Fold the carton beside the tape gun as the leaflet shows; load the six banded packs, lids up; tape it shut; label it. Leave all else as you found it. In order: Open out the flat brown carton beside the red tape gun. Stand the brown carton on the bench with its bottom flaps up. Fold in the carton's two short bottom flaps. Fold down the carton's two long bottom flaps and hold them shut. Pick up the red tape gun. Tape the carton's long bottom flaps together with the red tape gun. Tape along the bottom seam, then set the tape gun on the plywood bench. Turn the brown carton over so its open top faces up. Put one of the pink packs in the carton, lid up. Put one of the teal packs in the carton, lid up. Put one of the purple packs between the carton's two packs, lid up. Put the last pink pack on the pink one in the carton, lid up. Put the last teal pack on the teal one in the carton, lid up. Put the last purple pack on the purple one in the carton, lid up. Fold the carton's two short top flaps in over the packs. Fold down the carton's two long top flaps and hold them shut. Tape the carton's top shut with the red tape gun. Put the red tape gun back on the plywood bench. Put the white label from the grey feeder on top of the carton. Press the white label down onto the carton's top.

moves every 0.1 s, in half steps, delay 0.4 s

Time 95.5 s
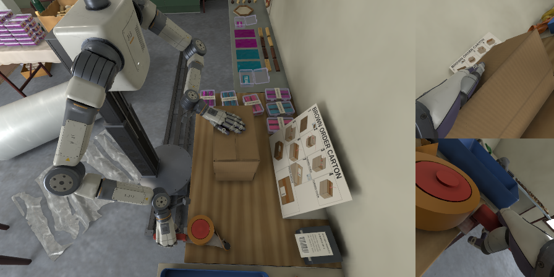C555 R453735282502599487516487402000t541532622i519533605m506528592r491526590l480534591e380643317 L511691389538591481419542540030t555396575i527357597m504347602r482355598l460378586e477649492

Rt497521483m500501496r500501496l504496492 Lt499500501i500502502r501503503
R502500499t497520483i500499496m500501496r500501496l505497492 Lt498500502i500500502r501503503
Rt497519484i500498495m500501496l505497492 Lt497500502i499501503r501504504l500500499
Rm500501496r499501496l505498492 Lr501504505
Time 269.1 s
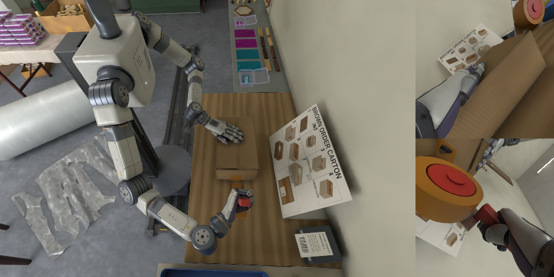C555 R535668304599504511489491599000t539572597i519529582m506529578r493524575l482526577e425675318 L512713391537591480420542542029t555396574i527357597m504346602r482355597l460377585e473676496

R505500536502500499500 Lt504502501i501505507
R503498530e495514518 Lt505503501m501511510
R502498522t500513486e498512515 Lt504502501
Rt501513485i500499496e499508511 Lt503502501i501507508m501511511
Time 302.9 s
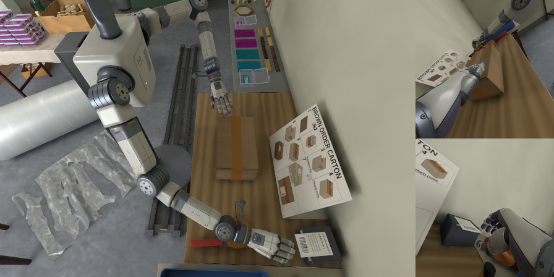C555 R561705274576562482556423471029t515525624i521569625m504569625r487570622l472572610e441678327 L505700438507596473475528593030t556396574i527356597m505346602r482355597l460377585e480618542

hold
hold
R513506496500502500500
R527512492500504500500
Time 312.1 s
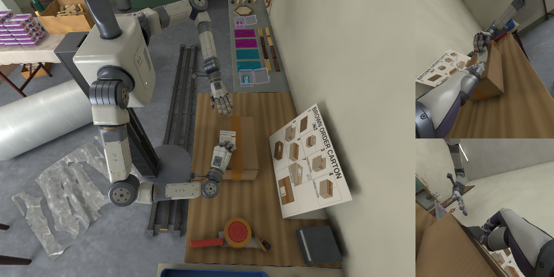C555 R513693373546545576501414550000t515539623i521551625m505550624r488548621l473549609e416676317 L504701434507596473475528593030t556396574i527356597m505346602r482355597l460377585e483623538

L497536484496500499500
L498538488
L498538488496500499500
Rt499510497m500494497 L501536489i499503503m500500499r500500499
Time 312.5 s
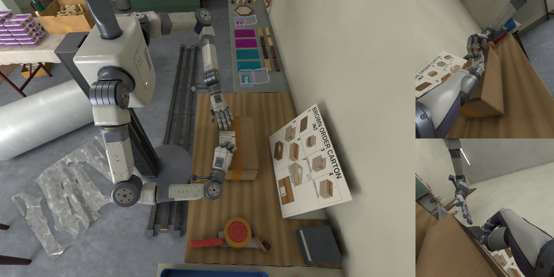C555 R513693372544545578500414550000t515539623i521551625m505550624r488548621l473549609e417676317 L504705417507596473475528593030t556396574i527356597m505346602r482355597l460377585e487632529

L498530494500500500500i500503503
Li500503503m500503503r501502502
L499518498
Lr501502503
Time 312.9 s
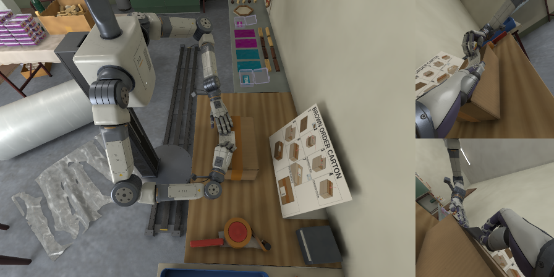C555 R513693373544545578500414550000t515539623i521550625m505550624r488548621l473549609e417676317 L504711414508595470475531592031t556396574i527355596m504344599r482354596l460377585e486640526

Ll500501501
Lm501504506r501503505
Rt500508497i499496498m500495497 Li501505505m501505506r501504506l500501502
Rt500503499i500499499m500498499 Li501505506m501506508r502506507
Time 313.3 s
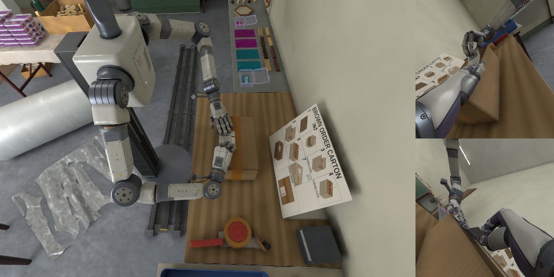C555 R513693373544545578500414550000t514539624i521550625m505550624r488548621l473549609e417676317 L504713413509593466476536590033t556396574i527353593m504343596r482352593l460377584e483645527

Rt500499500i500501500m500501500r500501500l500501500 Lm500508509r502507508
Rt500497500i500503500m500503500r500504500l500504500 Lm500508509l499501501
Rt500495500i500505500m500505500r500506500l500505500 Li500505506m500509511l499502502
Rt500490500i500511500m500511500r500514501l499516501 Li500506507m500509510
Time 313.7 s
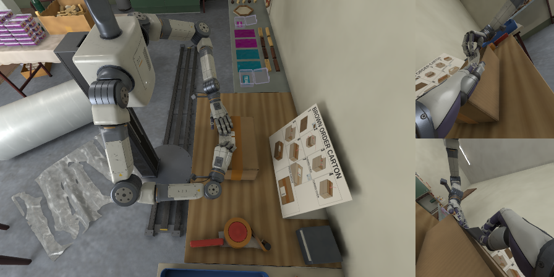C555 R513693373544545578500414550000t514539624i521550625m504550624r488548621l473549609e417676317 L504713413510593465476536590033t556396574i527354593m504343597r482352594l460377585e483645527

Rt501489501i500510501m500510501l500513500 Lm500510511r501506507l500501501
Rt501490500 Li500507507m500508509r501507507l500500499
Rt501493500l500504500 Li500507507m500510510l500500499
Ri500501500 Lm500510510l500499499
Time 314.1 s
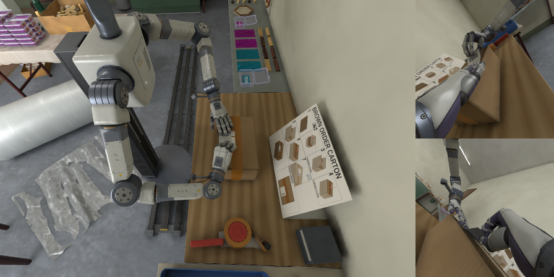C555 R513693373544545578500414550002t514536624i521553624m504553624r488551621l473552609e417676317 L504712413510593465476536590032t556396574i527355594m504344599r482353595l460378586e483645527

Ri500501500r499501500l500501500 Li500507508m500510510l500499499
Li500506507m501510510r502506507
R501502496t500496501 L497522503m501510511
R501502483
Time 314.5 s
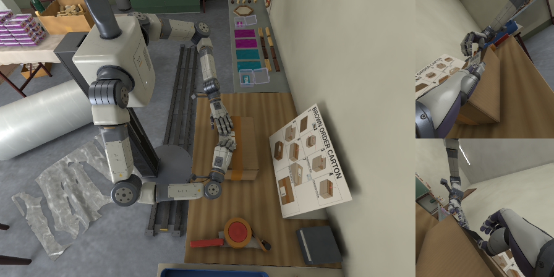C555 R513693373544545578500414550020t515527623i521562625m504563625r488563622l472566609e417676317 L504712413510593465476537590030t556396574i527356596m504345601r482355597l460378586e483645527

R500502471t500497502
R500500458
R500498452500500500500 Lm500510510
R500494444
R498490446t497497500 Li500507508
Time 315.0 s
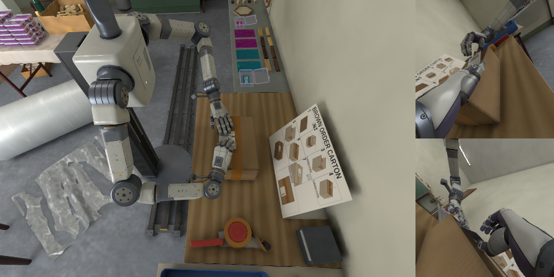C555 R512693372543545578500413550020t516528624i521563625m504563625r487564622l473566609e417675317 L504712413510593464476537590030t556396574i527356596m505346601r482355597l460378585e483645527

R500486446t499501500 Lm500511511
R498482444t500505499 L497520505m500512511
R488470445 L499502504r500507506
R476458447t500504499 L499486502m500512511
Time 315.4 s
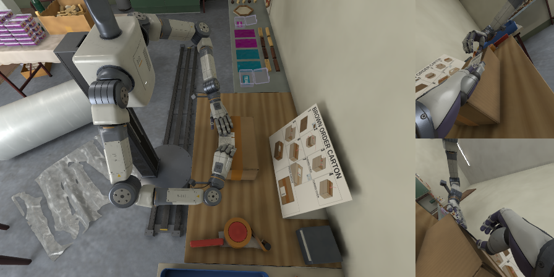C555 R512692364544545578499413550023t515525625i521563625m504563625r487564622l473566609e417673314 L504712412510593465476537590030t556396574i527356596m505346601r483355597l460377585e483645527

R468450449 L498484488509500503500i499507507m500511511
R467448452e467464472 L497490470505500503500i499506505m499510509r500505504
R465448452t500501500e465464475 L495504456500500500500i499503502r500501501
R466448450 L496518451500500500500m500506505r499496497
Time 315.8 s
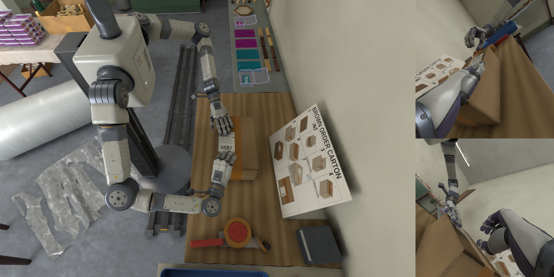C555 R510687353544545578500413550019t515529624i521563625m504563625r487564622l473566609e414667309 L504711412509593465476536590028t556396574i527358599m505348603r483358600l460378585e484643527

R465450448 L498536465500500500500i500499499m501504504r499495496
R469454451 L499546482500500500500i500498498m502503503r499495496
R479470466 L498544494i501497497m502503503r500496496
R493488485 L499530498i501497497m503503503
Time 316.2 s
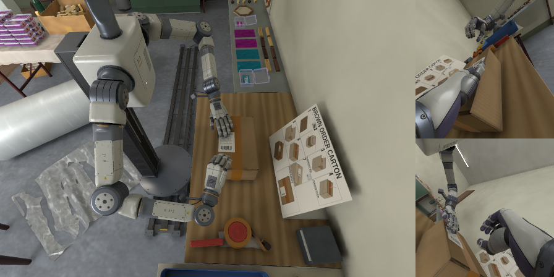C555 R504678345544545578500414550018t515530624i521563625m504563625r487564622l473566609e409662305 L504708408509594466476535590021t556396574i526365605m503355610r483363604l460377585e486644524

L501506496i501500500m503504505
L500488492i501501501m503505506
L497480476m503505506
L496482459
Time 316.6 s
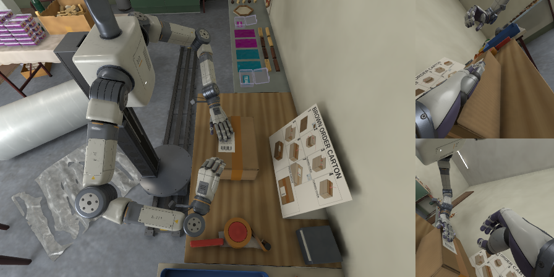C555 R498669337544545578499414550018t515530624i521563625m504563625r487564622l473566609e404655301 L504712404511591460476541588029t556396574i526357597m502347602r482355597l460377585e483653521

L496498451502502501500i500499500m501503503e522496449
L499514454m500502503
L500532471498500499500m499500500
L498542486498500499500i500499499m499501500
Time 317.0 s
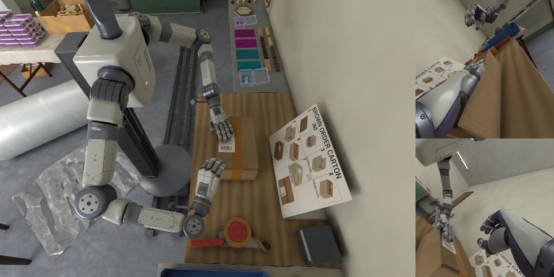C555 R498669336543545578500413550018t515530624i521563625m504563625r487564622l473566609e404655301 L503710401510592463476538589028t556396574i527357597m505350605r483355597l460377585e486650518

L498536499498500501500i500499498m499503503
Li501501500m500503503
L501520502i501502502m500504505r500503503
Li501503503m500505506r501504504
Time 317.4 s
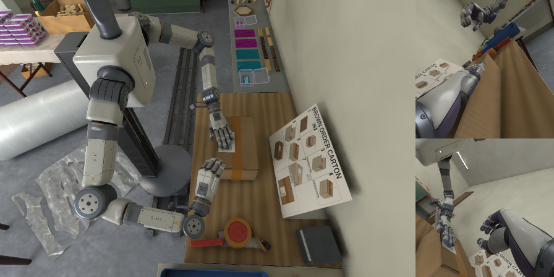C555 R498669336543545578500413550018t515530624i521563625m504563625r487564622l473566609e404655301 L503712393510592462476539589030t556396574i527356597m506347603r483355597l460377585e487652512

Lm500506507r501504505
Li501503503r501503504l501501502
Li501503503m500507507
Li501503503m500507508r501505505l501502503
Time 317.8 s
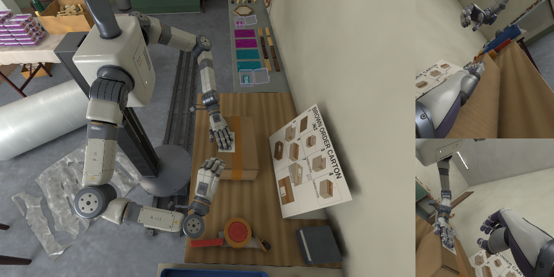C555 R498669336543545578499413550018t515530624i521563625m504563625r487564622l473566609e404655301 L503714393511590458477543587032t556396574i526354594m504344599r482353594l460376584e484657513

Li501504503m500507508r501505506
R503504497 Li501504502l500502502
L499520502i502502501m500507508
Li502502500m500508508r501505506
Li502502500m500508509
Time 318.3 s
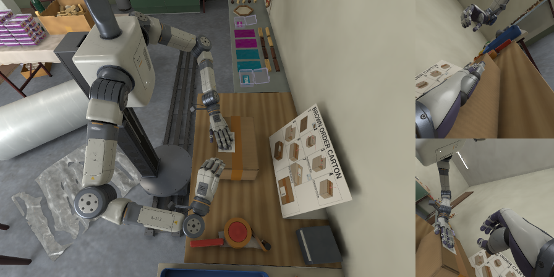C555 R498669336543545578499413550018t515530624i521563625m504563625r487564622l473566609e404655301 L503714393511590458477544587032t556396574i526355595m505345599r482353595l460376585e484657513

Li501503502m499509510r501506507
Li500503503
L499504504i500503504m499510510
L500478508512500505500m500510510
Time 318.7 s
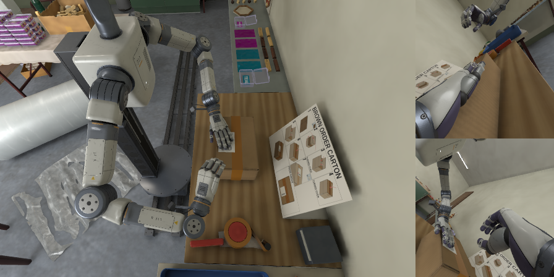C555 R498670336543545578499413550018t515530624i521563625m504563625r487564622l473566609e404655301 L503714393511590458477544587031t556396574i527355594m505345600r482353595l460377585e484657513

L501454516i500502504m500510510
L498440530509500503500i499500502m500508508r500504504l500500499
L495440554507500502500i499499500m500500501r499498498l500499499
L491448582505500503500m500494494r499496496
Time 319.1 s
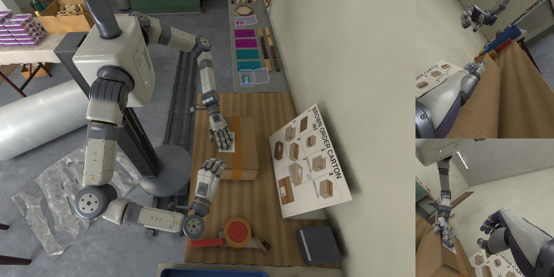C555 R498670336543545578499413550018t515530624i521563625m504563625r487564622l473566609e404655301 L503713393512590458477544587031t556396574i528356594m504345600r482354596l460377585e484657513

L490458605505500503500m500492492r500496495
L488462614505500503500i500499500
L488462614505500503500
L488462612505500503500
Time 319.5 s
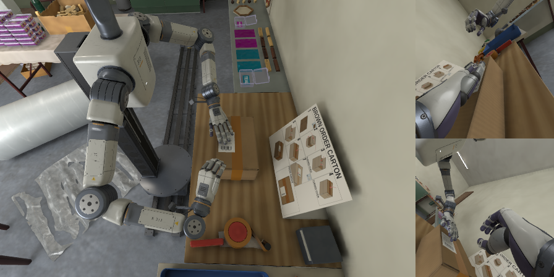C555 R498670336543545578500413550018t515530624i521563625m504563625r487564622l473566609e404655301 L503703400510593464476538590026t556396574i527357597m504353609r482358601l460378585e487643521

L488462614505500503500i500500499
L488462614505500503500i500499498
L492470592
L497482551502500501500i500499498
